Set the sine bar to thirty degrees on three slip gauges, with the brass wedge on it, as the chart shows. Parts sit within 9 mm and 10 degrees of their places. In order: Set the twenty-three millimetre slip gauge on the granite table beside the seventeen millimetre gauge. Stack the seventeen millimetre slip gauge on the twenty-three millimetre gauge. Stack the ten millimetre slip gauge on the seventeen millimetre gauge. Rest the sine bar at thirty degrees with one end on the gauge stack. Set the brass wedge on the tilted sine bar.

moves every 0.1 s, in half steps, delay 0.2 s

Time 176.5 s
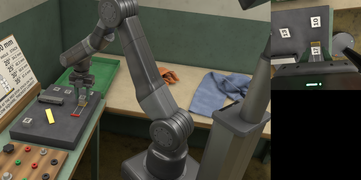C532 R450678510500600500599500483042e493555458

R526484586500500500505
R527510593500498500500
R521526574
R514532544
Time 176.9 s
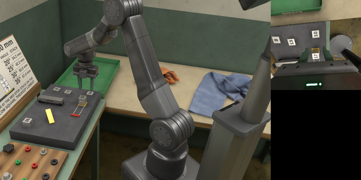C532 R454673525500600500599500484047e495557465

R508528519
R504516505
hold
R502500499
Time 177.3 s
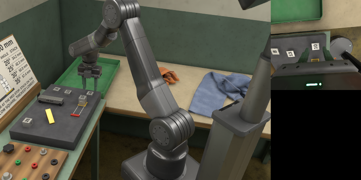C532 R456679532500600500599500484047e493561471

hold
R500502500
R499514498
R500528497
R502528499
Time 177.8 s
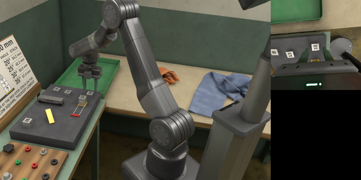C532 R456680532500600500599500484047e493562471

R502520499500500500460
R502512499500500500460
R502506499500500500460
hold
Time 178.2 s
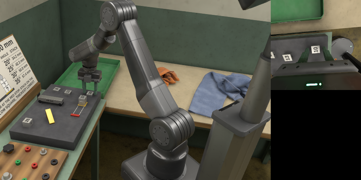C532 R456685532500600500599500484047e491564473

R502500499500500500471
hold
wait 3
R500478494
R498458486
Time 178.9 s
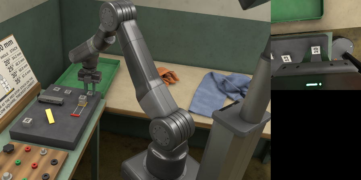C532 R456686532500600500599500484029e491564473

R491440455
R485436426
R479446413
R479466420500502500500
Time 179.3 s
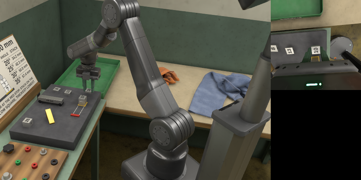C532 R454675523500600500599500484029e494557464

R486490444
R493506467
R498508486498500501500
hold
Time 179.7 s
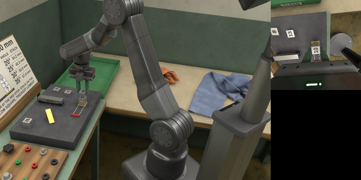C532 R450672511500600501599500483029e495553456

hold
R502508499
R500518500
R500518500
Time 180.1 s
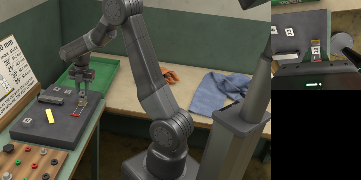C532 R450673510500600500599500483029e495553457

R502510499500500500513
R503504497
hold
hold
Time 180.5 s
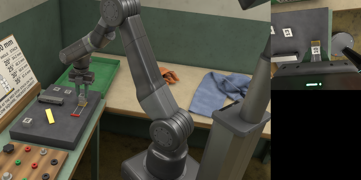C532 R450676510500600500599500483029e493554458

hold
hold
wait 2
R497478500500502500500
R490458498500508500500
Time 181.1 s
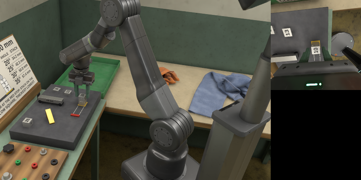C532 R450676510500600500599500483042e493554458

R476458497501524502500
R462470496501540502500
R455482496500552500500
R454488495500558500500
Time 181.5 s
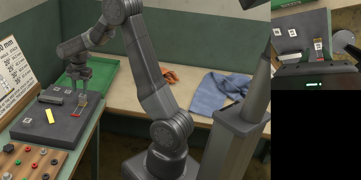C532 R445669510500600500594500467042e494553455

R455494494500558500500
R458498494500558500500
R458500494500558500500
R458500494501558502500
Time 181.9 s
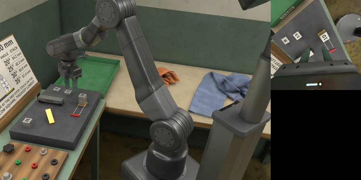C532 R434667509500600500568500427042e489556455

R459502495501560502500
R459502495501560502500
R458504494500558500500
R456504495498558501500
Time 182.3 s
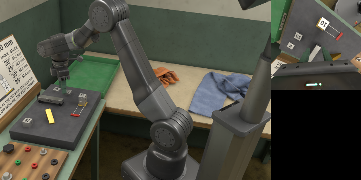C532 R425668508500600500536500407042e483559455

R454508495500556503500
R455514494501552502500
R466520494500538500500
R480522498500522500500
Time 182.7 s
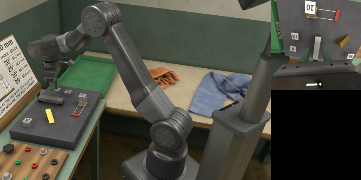C532 R414671506500600500492500400042e477565455

R494516500500510500500
hold
hold
hold
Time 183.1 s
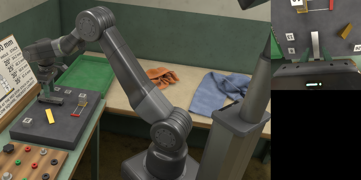C532 R412674506500600500485500401042e474568456

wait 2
R503522497
R503546497
R503546497
R503528500501500502460
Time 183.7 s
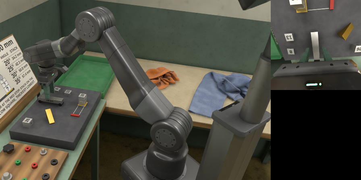C532 R412680506500600500485500401042e473570457

R503514500501500502460
R503506500500500500460
R502502499
R502500499500500500460
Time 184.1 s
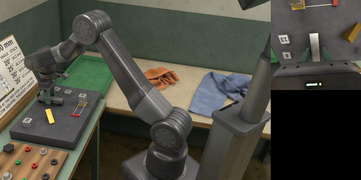C532 R412683506500600500485500401039e471571458

hold
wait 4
R506476498
R510456497500496500500
R520446496499482496500
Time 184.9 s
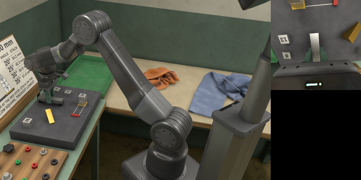C532 R413682506501600500485500401025e472571457

R533450493499464490500
R543462489501452483500
R549472487502444480500
R551482488504442480500
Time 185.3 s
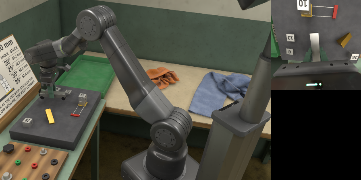C532 R419673504507600501508500400025e476565454

R549486490506442482500
R546490490509442482500
R545494491511442482500
R543494492513442484500
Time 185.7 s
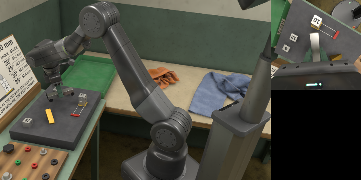C532 R429671502519598511550500413025e479561450

R543494492514442486500
R544494494515442487500
R545496491517442489500
R546498490516442491500
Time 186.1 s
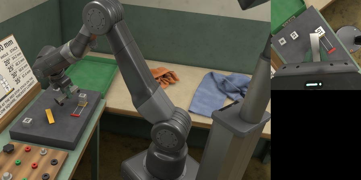C532 R438671501521593530582501443025e483556444

R546500490518446493500
R539508490515458495500
R525514492509474498500
R513510497503488497500
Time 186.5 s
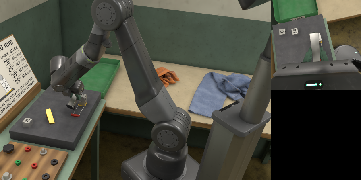C532 R447673499509587548598500480025e490551440

R506502498502496499500
hold
hold
hold
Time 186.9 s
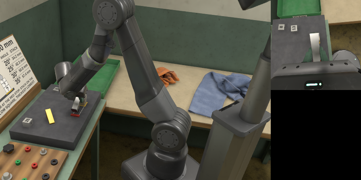C532 R448674498508586550599500484025e490551440

hold
R504494499
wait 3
R503504500
R504514502
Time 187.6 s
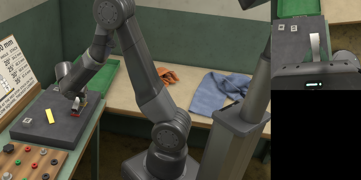C532 R448674498508586550599500484025e490551440

R504514499
R503510500500500500512
R503504500
hold
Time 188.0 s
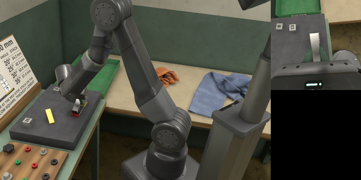C532 R448677499509586549599500484025e488552442

hold
hold
hold
hold
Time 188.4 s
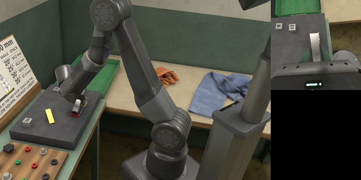C532 R448677499509586550599500484037e488552442

hold
R500474497
R496448493498498501500
R482436482494494502500
R463442469488486502500
R448462460480472501500
R443480454473462499503
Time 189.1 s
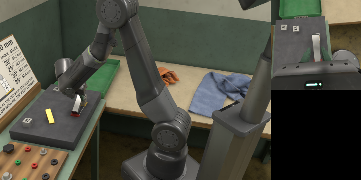C532 R445667496506588547599500487037e494547437

R444494453469456498500
R446500452465454496500
R449506452465454493500
R450512453467454489500
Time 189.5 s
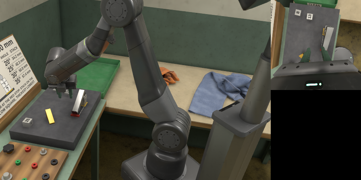C532 R433664487496596529599500515040e494547435

R455524457471458488500
R465534465475466490500
R482536479485480495500
R495532491493490498500
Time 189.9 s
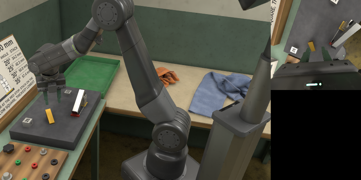C532 R422668477498600505589499545040e485553438

R503518497
hold
hold
hold
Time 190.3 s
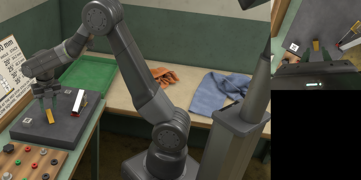C532 R420673475500600500586500552040e482555439

R501522502500502500500
R501544504
R501548504
R501534502
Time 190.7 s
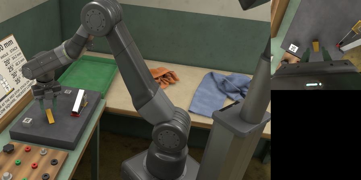C532 R420678476500600500586500551040e479558440

R503524500
R504516499500500500460
R503510500
R502506499
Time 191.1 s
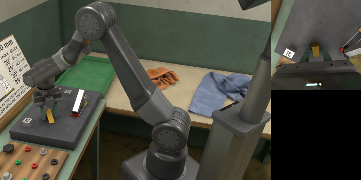C532 R420684476500600500586500551040e476561441

hold
hold
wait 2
R504484499500498500500
R508468501500492500500
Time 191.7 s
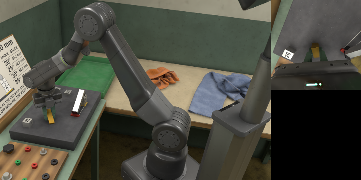C532 R420685476500600500586500551022e476561441

R513464502496478498500
R518468503493462495500
R522474505492450494500
R525478505492444491500
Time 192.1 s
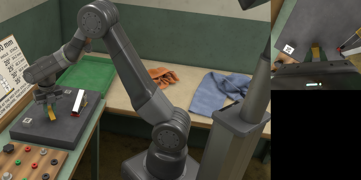C532 R422679476503600497574500568022e479558441

R525482505494442490500
R524484506494442490500
R524486506495442488500
R526488506497442487500
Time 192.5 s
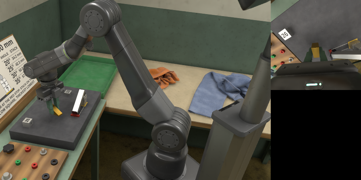C532 R427676477511599495544500590022e480558442

R526490506497442487500
R525490508498442488500
R523490509500442487500
R523488509502442487500
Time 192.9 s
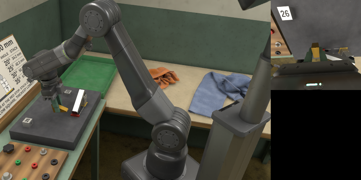C532 R432674479521598500502500600022e480558442

R522490510502442487500
R522490510504442489500
R522490510507442489500
R522490510507442489500
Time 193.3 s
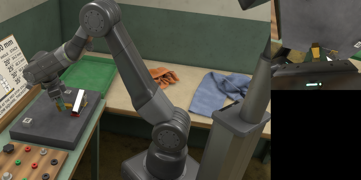C532 R436673481528595512459500591022e480557439

R523492512508442491500
R522490513509442492500
R522490510511442491500
R522492510512442492500
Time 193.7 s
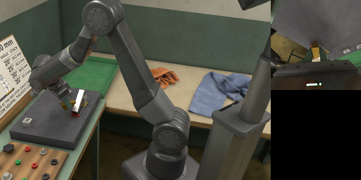C532 R440671484526592530425500566022e484553436

R523494512512444495500
R524496513510446497500
R521502509507458496500
R514508504504472499500
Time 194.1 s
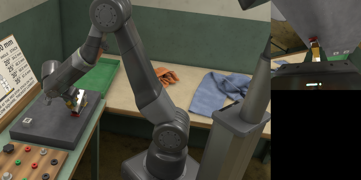C532 R445670486514588546404500529022e490549433

R507508502503488500500
hold
R503498500500500500500
hold
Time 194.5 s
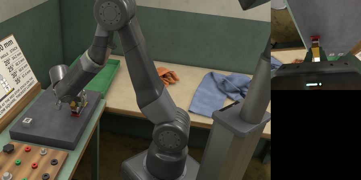C532 R446672487508587549401500516022e491549434

hold
R503508503
R504516507
R504516507
R503512503500500500512
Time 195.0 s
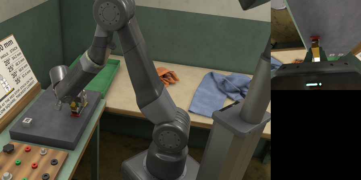C532 R446674488508587549401500516022e489550435

R503506500
hold
R503498500
hold
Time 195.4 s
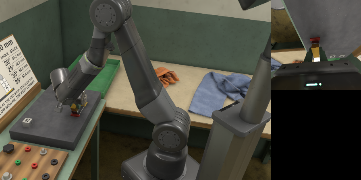C532 R446676488508587549401500516033e488551435

hold
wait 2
R503464492
R509426482501500502516
R522400476
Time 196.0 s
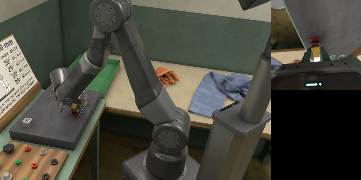C532 R447671488508587549401500516034e490549435

R535394476500500500527
R540404482
R540420485500500500516
R531442490
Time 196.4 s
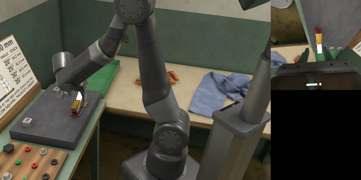C532 R452652483508587550401499516061e509540428

R520462493
R510482499
hold
hold
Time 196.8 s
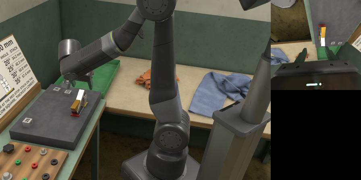C532 R457643482508587550401499516064e519537425

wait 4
R500500500
hold
hold
hold
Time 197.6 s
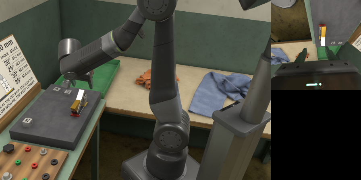C532 R457644482508587550401500516064e519537425

hold
hold
hold
hold
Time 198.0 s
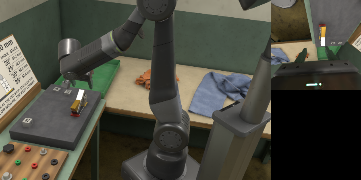C532 R457644482508587550401500516064e519537425

hold
hold
hold
hold
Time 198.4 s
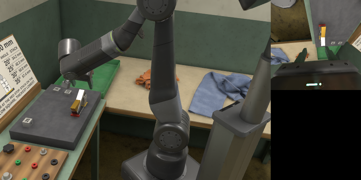C532 R457644482508587550401500516064e519537425

done
